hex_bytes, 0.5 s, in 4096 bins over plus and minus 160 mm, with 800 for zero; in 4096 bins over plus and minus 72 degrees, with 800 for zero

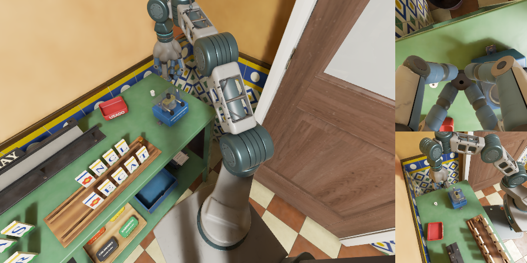R -115 512 666, 0 100 -1, -20 -1 -98, 20, tips 0 -19 156, 20 0 157, 0 20 156, -19 0 156. Base. Camera 636, 0 81 59, 100 0 0

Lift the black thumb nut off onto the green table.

78A74DB6D7FF809A19F8480080080C80080D80280080080080180D800800800800
